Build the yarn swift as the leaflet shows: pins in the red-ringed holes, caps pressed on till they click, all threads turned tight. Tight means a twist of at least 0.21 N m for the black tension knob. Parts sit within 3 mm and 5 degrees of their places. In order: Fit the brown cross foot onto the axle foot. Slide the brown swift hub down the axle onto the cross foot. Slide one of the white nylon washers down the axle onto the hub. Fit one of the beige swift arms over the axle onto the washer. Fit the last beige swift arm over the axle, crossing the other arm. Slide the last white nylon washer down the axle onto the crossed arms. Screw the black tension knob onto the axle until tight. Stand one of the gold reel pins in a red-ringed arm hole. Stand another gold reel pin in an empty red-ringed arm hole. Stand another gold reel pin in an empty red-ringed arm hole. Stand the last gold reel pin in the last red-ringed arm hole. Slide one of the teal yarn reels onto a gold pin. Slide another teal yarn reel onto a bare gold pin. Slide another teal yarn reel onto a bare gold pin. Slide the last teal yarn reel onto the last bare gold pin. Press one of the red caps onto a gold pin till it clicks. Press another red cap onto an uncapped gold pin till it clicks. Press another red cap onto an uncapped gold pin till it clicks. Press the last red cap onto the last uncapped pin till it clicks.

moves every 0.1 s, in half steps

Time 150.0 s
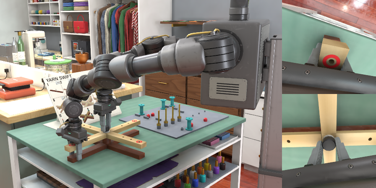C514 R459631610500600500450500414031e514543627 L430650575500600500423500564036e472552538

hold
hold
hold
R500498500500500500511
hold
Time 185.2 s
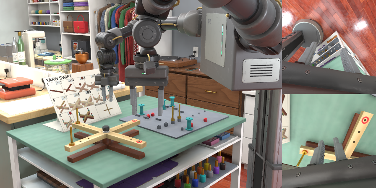C514 R457609653499600500598501479023e509517680 L503570471500600500401500517060e523481417

R613512536
R616512536
R613512536
R613512536
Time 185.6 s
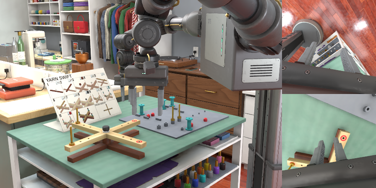C514 R480611660500600500598500479023e528519693 L503570471500600500401500517060e523481417

R613514536
R612514535
R612514535
R610514536
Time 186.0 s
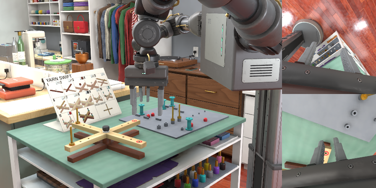C514 R506615668500600500598500479023e549519701 L503570471500600500401500517060e523481417

R612516538
R609516535e616496511
R605518534e615498507
R591518528
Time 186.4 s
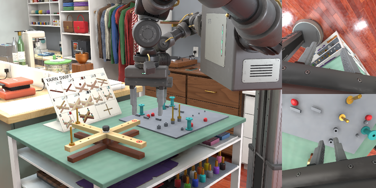C514 R525617675500600500598500479023e572519703 L503570471500600500401500517060e523481417

R575518524
R552516515
R534514511
R516512507
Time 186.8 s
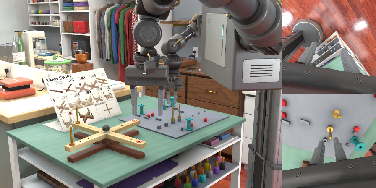C514 R540621679500600500598500479023e584518703 L503570471500600500401500517060e523481417

R507508504
hold
hold
R501500499
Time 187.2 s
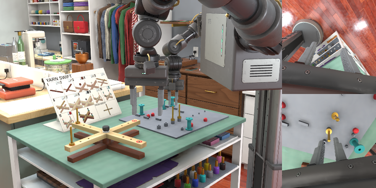C514 R541622680500600500598500479023e585517703 L503570471500600500401500517060e523481417

hold
hold
R499508501500498500500
R499520501
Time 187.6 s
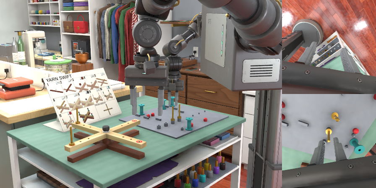C514 R541624680500600500598500479023e584518703 L503570471500600500401500517060e523481417

R499538501
R500552500
R500558500
R500552500e451502504
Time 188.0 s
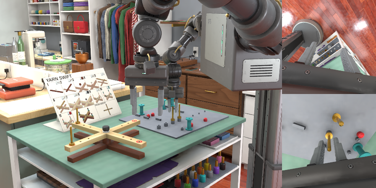C514 R540633680501600500598499480023e577519703 L503570471500600500401500517060e523481417

R500538500e458498503
R500524500e473500502
R500512500e486502500
Re493498501
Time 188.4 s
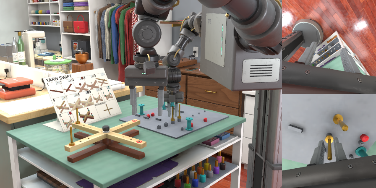C514 R540639680500600500598500480023e570519703 L503570471500600500401500517060e523481417

hold
hold
hold
R500500500500500500477
hold
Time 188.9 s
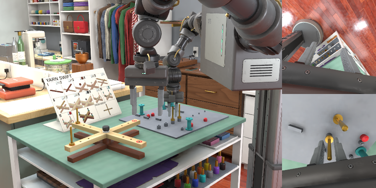C514 R540639680500600500598500480018e570519703 L503570471500600500401500517060e523481417

hold
hold
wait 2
R501492499
R501480499
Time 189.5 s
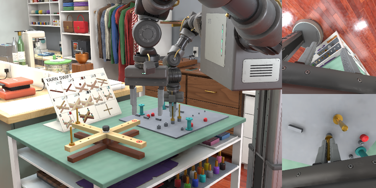C514 R540638680500600500598500480007e570519703 L503570471500600500401500517060e523481417

R499464496e523484503
R494452492
R482448473
R463452449
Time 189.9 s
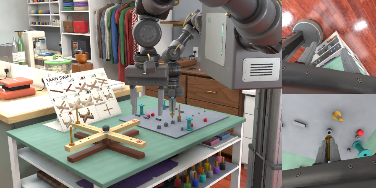C514 R539630677500600500598500480007e575516703 L503570471500600500401500517060e523480417

R447460425
R439468411500498500500
R435474404
R437478401
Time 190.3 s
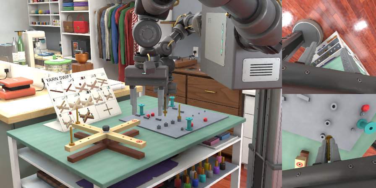C514 R527622661500600500598500480007e558520702 L503570471500600500401500517060e523480417

R440480398
R443482398
R444484394
R449486393e355512424
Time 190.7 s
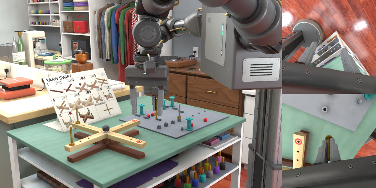C514 R516619640500600500598500480007e531525694 L503570471500600500401500517060e523480417

R452486393e361502413
R456486391500498500500e368494400
R460486387e374480386
R464488388e388476380
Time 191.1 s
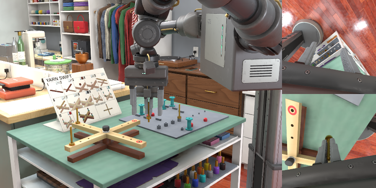C514 R506616618500600500598500481007e503524674 L503570471500600500401500517060e523481417

R466488387e405482380
R470490386e422494380
R473492388e435490381
R477494390e443476376
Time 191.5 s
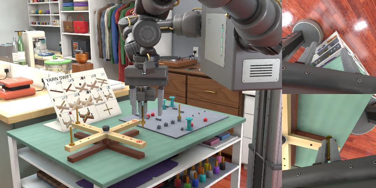C514 R500614595500600500598500481007e486521649 L503570471500600500401500517060e523480417

R480498401e456476391
R484500419e473490414
R488504443e484500445
R494508466
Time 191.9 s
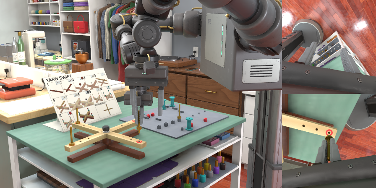C514 R496614578500600500598500481007e479518630 L503570470500600500401500517060e523481417

R496508482
R499506493
R500504497
hold
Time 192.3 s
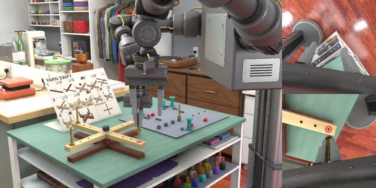C514 R496616576500600500598500481007e479519628 L503570471500600500401500517060e523481417

hold
hold
hold
R501510507
R503520511
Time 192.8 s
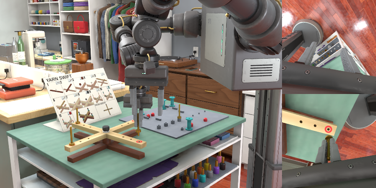C514 R496616576500600500598500481007e479520628 L503570471500600500401500517060e523481417

R503530514
R501532516
R501526510
R501520504
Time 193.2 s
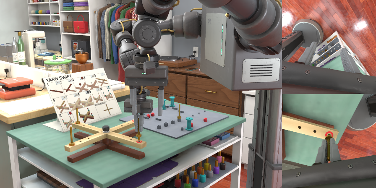C514 R496622579500600500598500481007e480525630 L503570471500600500401500517060e523481417

R501514501
R501510499
R500506500
hold
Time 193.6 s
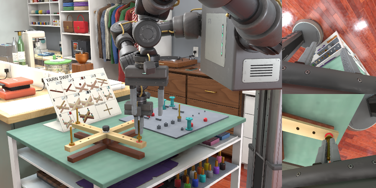C514 R496625579500600500598500481007e480527630 L503570471500600500401500517060e523481417

hold
hold
hold
R500506500
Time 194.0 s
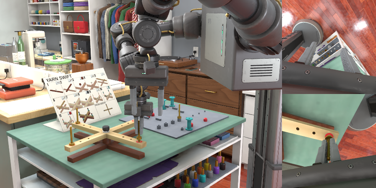C514 R496625579500600500598500481007e480527630 L503570471500600500401500517060e523481417

R500512500
R500516500
R500514500
R500510500
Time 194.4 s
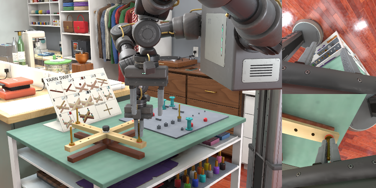C514 R496628579500600500598500481007e480530630 L503570471500600500401500517060e523481417

hold
hold
hold
R500500500500500500516
hold
